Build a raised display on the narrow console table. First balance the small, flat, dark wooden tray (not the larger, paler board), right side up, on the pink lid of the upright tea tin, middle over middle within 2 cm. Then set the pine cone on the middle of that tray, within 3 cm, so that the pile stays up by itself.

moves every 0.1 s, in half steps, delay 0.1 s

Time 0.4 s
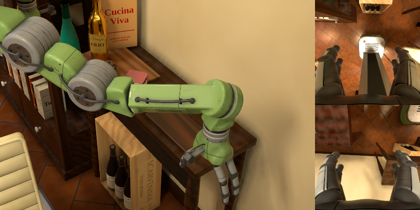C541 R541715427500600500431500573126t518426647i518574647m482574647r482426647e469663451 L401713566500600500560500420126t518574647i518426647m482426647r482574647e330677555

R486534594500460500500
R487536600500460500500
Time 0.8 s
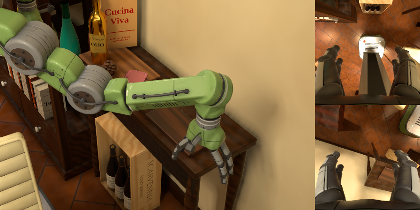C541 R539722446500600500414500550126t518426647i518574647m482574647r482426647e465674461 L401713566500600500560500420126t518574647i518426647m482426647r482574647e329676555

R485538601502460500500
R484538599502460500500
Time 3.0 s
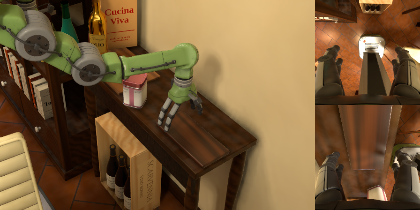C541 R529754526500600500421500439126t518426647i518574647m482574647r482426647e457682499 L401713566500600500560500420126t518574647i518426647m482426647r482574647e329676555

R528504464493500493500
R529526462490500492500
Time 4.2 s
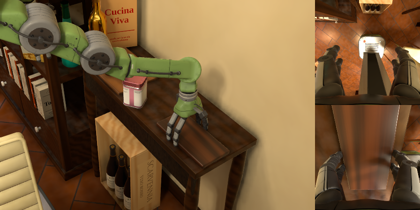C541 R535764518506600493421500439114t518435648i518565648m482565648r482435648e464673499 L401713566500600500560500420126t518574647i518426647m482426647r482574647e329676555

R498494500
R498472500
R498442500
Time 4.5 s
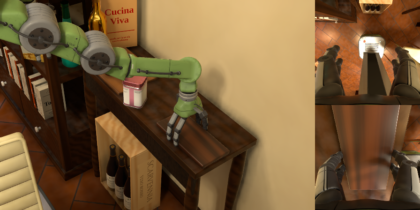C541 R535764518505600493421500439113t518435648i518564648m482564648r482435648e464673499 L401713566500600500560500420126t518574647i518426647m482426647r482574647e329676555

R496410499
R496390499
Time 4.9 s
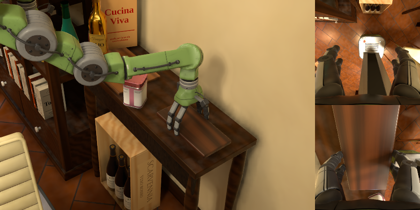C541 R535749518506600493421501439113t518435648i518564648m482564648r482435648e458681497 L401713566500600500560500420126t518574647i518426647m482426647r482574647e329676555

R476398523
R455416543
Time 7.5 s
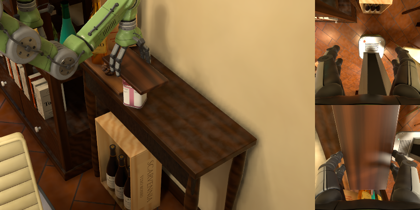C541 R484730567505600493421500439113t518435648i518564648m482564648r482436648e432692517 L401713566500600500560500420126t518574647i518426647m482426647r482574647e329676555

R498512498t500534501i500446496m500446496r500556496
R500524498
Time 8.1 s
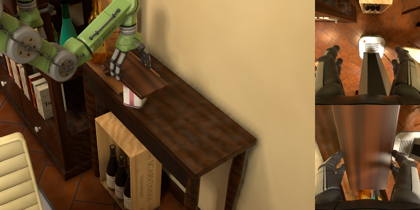C541 R484735567505600493421500439113t518435648i518564648m482564648r482435648e431693516 L401713566500600500560500420126t518574647i518426647m482426647r482574647e329676555

Rt500499500i500501500m500501500
R498500498t500499500i500501500m500501500r500499500
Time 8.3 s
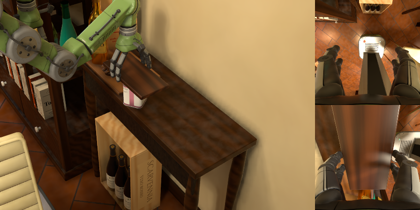C541 R484735567506600493421500439117t518433648i518566648m482566648r482433648e431693516 L401713566500600500560500420126t518574647i518426647m482426647r482574647e329676555

Rt500499500i500502501m500501501r500499501
Rt500494500i500504501m500504501r500497501
Rt500493499i500505500m500505500r500496500
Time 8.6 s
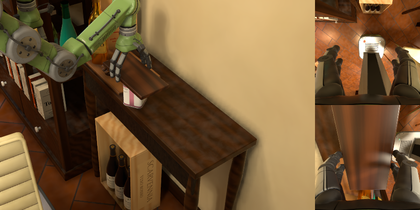C541 R484735567506600493421500439121t518432648i518569648m482568648r482431648e431693516 L401713566500600500560500420126t518574647i518426647m482426647r482574647e329676555

Rt500495499i500504499m500504499r500496499
R498494498m500502499
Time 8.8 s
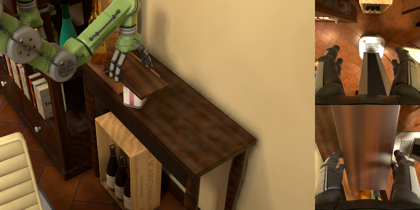C541 R484735567505600493421500439126t518427647i518571648m482571648r482429648e431693516 L401713566500600500560500420126t518574647i518426647m482426647r482574647e329676555

R496472501m500502499r500498499
R491448508t500503500i500498499m500499499r500501499
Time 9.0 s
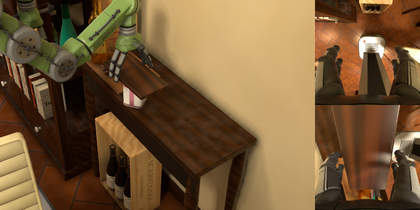C541 R484735567505600493421500439126t518426647i518573647m482573647r482427647e431693516 L401713566500600500560500420126t518574647i518426647m482426647r482574647e329676555

R475444537t500509500i500492499m500493499r500507499
R454456568502500502500t500512500i500489499m500489499r500511499
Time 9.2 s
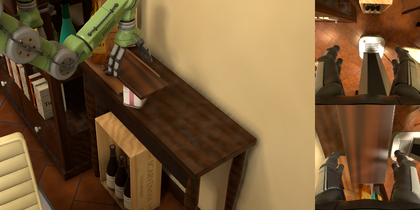C541 R483729568506600493421501439126t518427647i518571647m482572647r482428647e432692517 L401713566500600500560500420126t518574647i518426647m482426647r482574647e329676555

R440474589503500504500t500511500i500490500m500489500r500511500
R437490594505500505500t500508500i500489500m500489500r500512500
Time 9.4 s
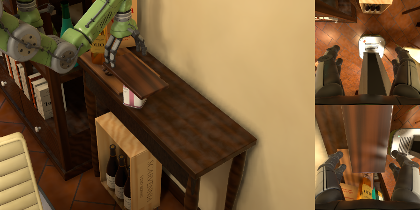C541 R478725577505600494421501439111t518436647i518564647m482564647r482436647e431690521 L401713566500600500560500420126t518574647i518426647m482426647r482574647e329676555

R435504596t500506500i500488500m500488500r500512500
R438518591505500503500t500505500i500489500m500489500r500512500
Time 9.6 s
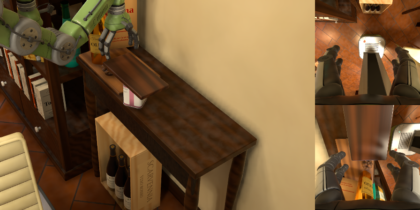C541 R471725587503600495421500439101t518441647i518558647m482558647r482442647e430686527 L401713566500600500560500420126t518574647i518426647m482426647r482574647e329676555

R448546577507500503500t500506500i500489500m500489500r500512500
R460574557509500504500t500507500i500489500m500489500r500511500
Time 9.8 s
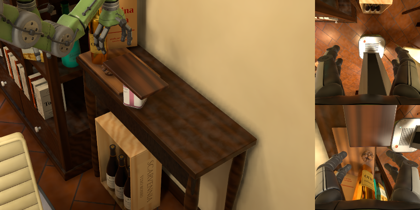C541 R465727596502600496421499439090t518444647i518551647m482551647r482450647e428683532 L401713566500600500560500420126t518574647i518426647m482426647r482574647e329676555

R475582531t500508500i500496500m500495500r500505500
R490570512507502503500t500508500i500496500m500495500r500504500
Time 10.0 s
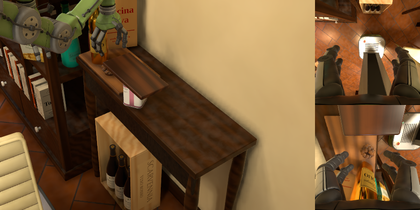C541 R461736602501600497421499439080t518449647i518544647m482544647r482456647e426681534 L401713566500600500560500420126t518574647i518426647m482426647r482574647e329676555

R498540502t500509500i500497500
R500514498t500501500i500492500m500492500r500508500
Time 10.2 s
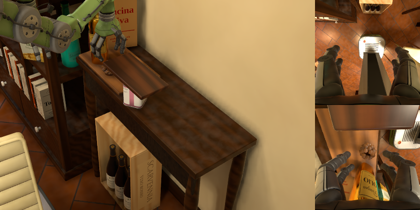C541 R461741602500600498421499439075t518452647i518544647m482544647r482457647e426681535 L401713566500600500560500420126t518574647i518426647m482426647r482574647e329676555

Rt500511499i500476496m500476496r500524496
R499500496t500501500i500500499m500500499r500499500
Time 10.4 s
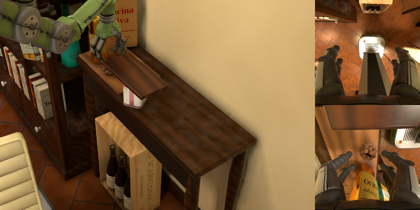C541 R461743603500600499420499440068t518457647i518541647m482541647r482459647e426682534 L401713566500600500560500420126t518574647i518426647m482426647r482574647e329676555

Rt500502499i500506500m500506500r500494500
Rt500498500
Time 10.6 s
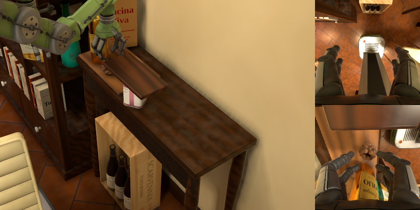C541 R461743603500600500420500440055t518461647i518532646m482531645r482468646e426682534 L401713566500600500560500420126t518574647i518426647m482426647r482574647e329676555

R502498498
hold
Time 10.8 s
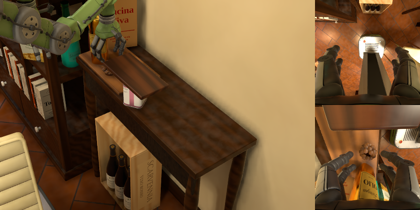C541 R461743603500600500420500440065t518459646i518540646m482540646r482461646e426682534 L401713566500600500560500420126t518574647i518426647m482426647r482574647e329676555

R502498498
hold
hold
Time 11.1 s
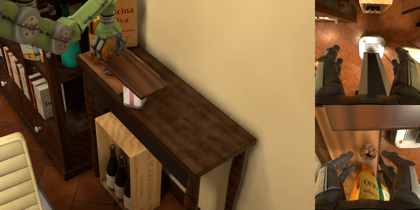C541 R461743603500600500420500440065t518459647i518541646m482541646r482460646e426682534 L401713566500600500560500420126t518574647i518426647m482426647r482574647e329676555

hold
R497518496
R497536496
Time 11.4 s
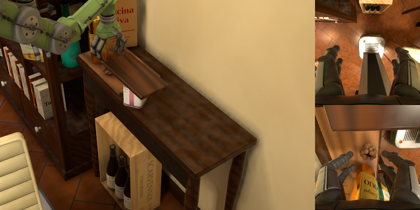C541 R461743603500600500420500440065t518459647i518541646m482541646r482460646e426682534 L401713566500600500560500420126t518574647i518426647m482426647r482574647e329676555

R497550494
R497550496t500503500i500497500m500497500r500503500
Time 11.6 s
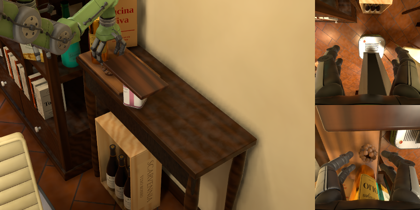C541 R461747602500600499420499440065t518459647i518541646m482541646r482460646e426682534 L401713566500600500560500420126t518574647i518426647m482426647r482574647e329676555

R497546496t500508500i500492500m500492500r500509500
R499530496t500512500i500488500m500488500r500512500
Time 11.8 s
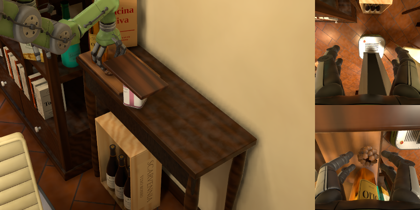C541 R461752602500600499420499440065t518460647i518541646m482540646r482460646e426682534 L401713566500600500560500420126t518574647i518426647m482426647r482574647e329676555

R499516496t500512500i500488500m500488500r500512500
Rt500512500i500488500m500488500r500512500
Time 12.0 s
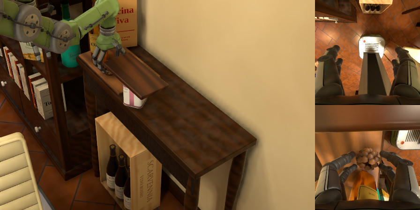C541 R461756602500600499420499440052t518466647i518535647m482534646r482466646e426682534 L401713566500600500560500420126t518574647i518426647m482426647r482574647e329676555

R500500498t500504499i500495499m500495499r500505499
Rt500514496i500480494m500480494r500519494
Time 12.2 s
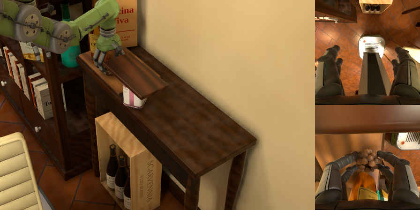C541 R461757602500600499420499440041t518472647i518529647m482529647r482471646e426682534 L401713566500600500560500420126t518574647i518426647m482426647r482574647e329676555

Rt500503500i500497500m500497500r500503500
Rt500507498i500491498m500491498r500509498
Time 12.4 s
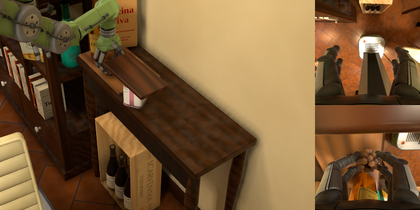C541 R461757602500600500420500440031t518477646i518524646m482523646r482477645e426682534 L401713566500600500560500420126t518574647i518426647m482426647r482574647e329676555

R500494498t500517494i500476491m500476491r500524491
R498474498t500525488i500464482m500464482r500536482
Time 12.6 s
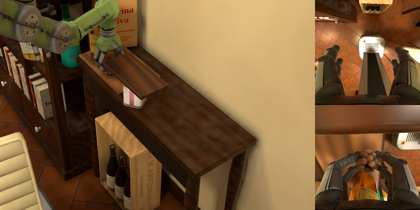C541 R461757602500600500420500440030t518477646i518524646m482523646r482477646e426682534 L401713566500600500560500420126t518574647i518426647m482426647r482574647e329676555

R498446498t500522490i500467485m500467485r500532485
R498416498t500520492i500471487m500471487r500529487
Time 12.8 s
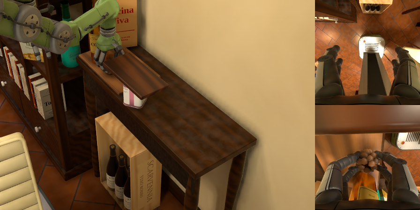C541 R461755602500600500420500440027t519479646i518522646m482522646r482478645e426682534 L401713566500600500560500420126t518574647i518426647m482426647r482574647e329676555

R499396496t499519492i500472488m500472488r500527488
R501386496t499518493i500473489m500473489r500527489
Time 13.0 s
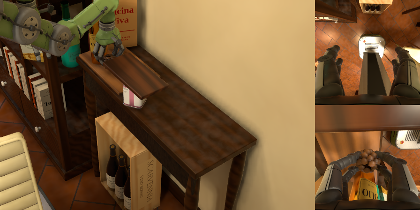C541 R461747602500600500420500440027t519479645i518522646m482522646r482479645e425683533 L401713566500600500560500420126t518574647i518426647m482426647r482574647e329676555

R504386491t499517493m500474489r500526489
R517398472i500474489
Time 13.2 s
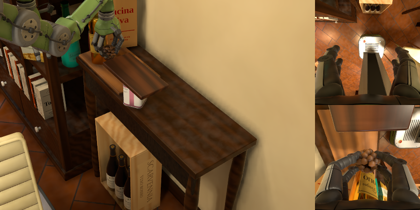C541 R461736602500600501420501440027t519479645i518522646m482522646r482479645e425683533 L401713566500600500560500420126t518574647i518426647m482426647r482574647e329676555

R531416451
R538448442
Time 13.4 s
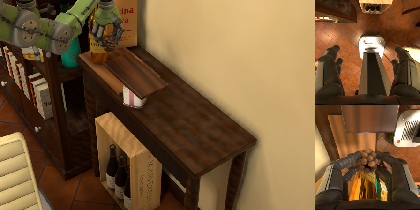C541 R461728601500600501420501440027t519479645i518522646m482522646r482479645e427682533 L401713566500600500560500420126t518574647i518426647m482426647r482574647e329676555

R538476444
R535492447
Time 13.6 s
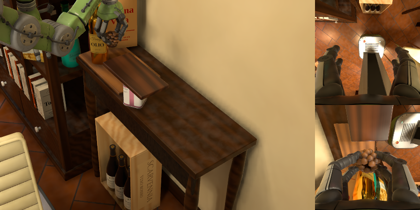C541 R466719594500600501420501440027t519479645i518522646m482522646r482479645e429683531 L401713566500600500560500420126t518574647i518426647m482426647r482574647e329676555

R539494439
R548496423
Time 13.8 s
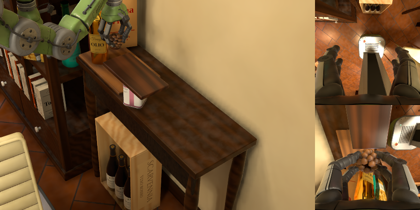C541 R470718589500600501420500440027t519479645i518522646m482522646r482479645e430684528 L401713566500600500560500420126t518574647i518426647m482426647r482574647e329676555

R558500409
R563502404
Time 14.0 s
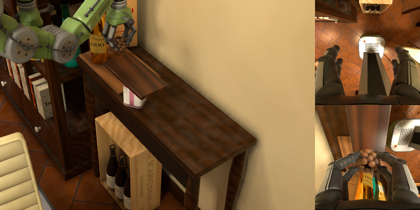C541 R475718582500600500420500440027t519479645i518522646m482522646r482479645e432683524 L401713566500600500560500420126t518574647i518426647m482426647r482574647e329676555

R558508411
R544518432
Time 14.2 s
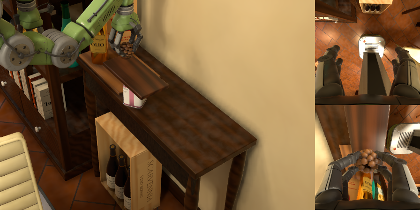C541 R481718572500600500420500440027t519479645i518522646m482522646r482479645e434684518 L401713566500600500560500420126t518574647i518426647m482426647r482574647e329676555

R528524456
R512516479 L498500500
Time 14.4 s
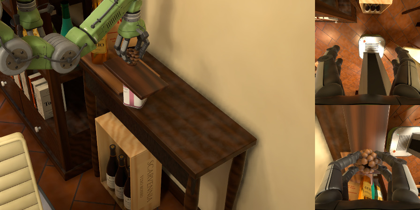C541 R486720565500600500420500440027t519479645i518522646m482522646r482479645e435685514 L401713566500600500560500420126t518574647i518426647m482426647r482574647e329676555

hold
hold
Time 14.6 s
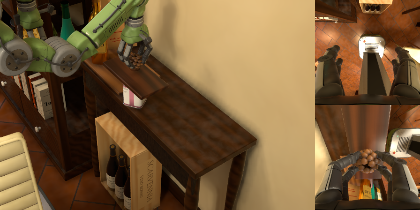C541 R488722562500600500420500440027t519479645i518522646m482522646r482479645e435686513 L401713566500600500560500420126t518574647i518426647m482426647r482574647e329676555

hold
hold
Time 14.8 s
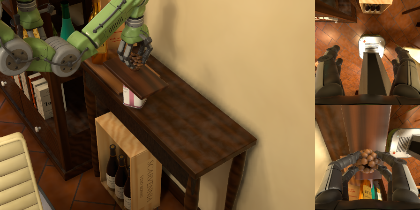C541 R488722562500600500420500440027t519479645i518522646m482522646r482479645e435686513 L401713566500600500560500420126t518574647i518426647m482426647r482574647e329676555

hold
R498498498
Re491476494
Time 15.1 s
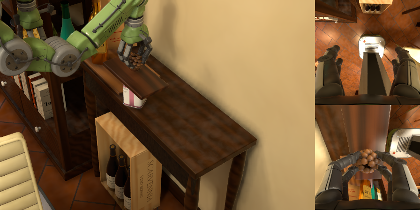C541 R488722562500600500420500440027t519479645i518522646m482522646r482479645e435686513 L401713566500600500560500420126t518574647i518426647m482426647r482574647e329677555

Re491476494
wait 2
R498512498
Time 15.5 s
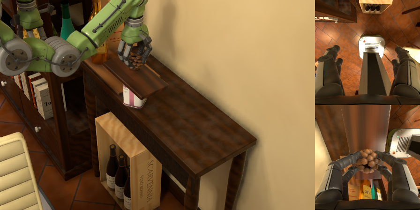C541 R488722562500600500420500440027t519479645i518522646m482522646r482479645e435686513 L401713566500600500560500420126t518574647i518426647m482426647r482574647e329676555

R498524500
R498524500
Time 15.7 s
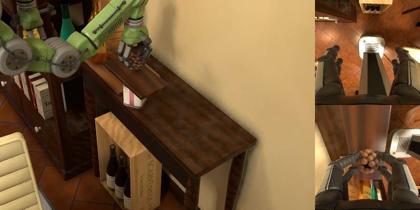C541 R488724562500600500420499440027t519479645i518522646m482522646r482479645e435687513 L401713566500600500560500420126t518574647i518426647m482426647r482574647e329676555

R498516500t500513496i500480493m500480493r500520493
R498508498t500504499i500493498m500493498r500507498
